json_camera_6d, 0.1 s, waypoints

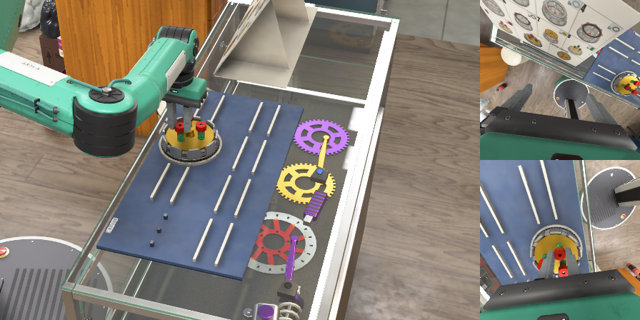R -132 -78 1767, -1 76 65, -94 -22 24, 23. L -78 -502 1925, -2 76 65, 0 65 -76, 110. Base. Camera 1170, 2 -76 -65
{"right": {"position": [-0.132, -0.078, 1.767], "rotation": [-0.327, 0.612, -0.720, -0.945, -0.224, 0.240], "gripper": 0.023}, "left": {"position": [-0.078, -0.502, 1.925], "rotation": [1.000, 0.018, 0.013, -0.001, 0.646, -0.763], "gripper": 0.110}, "base": [0.000, 0.000, 0.000]}

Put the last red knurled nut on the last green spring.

{"right": {"position": [-0.132, -0.077, 1.767], "rotation": [-0.574, 0.525, -0.628, -0.819, -0.382, 0.429], "gripper": 0.000}, "left": {"position": [-0.078, -0.502, 1.924], "rotation": [1.000, 0.017, 0.012, -0.002, 0.647, -0.762], "gripper": 0.110}, "base": [0.000, 0.000, 0.000]}
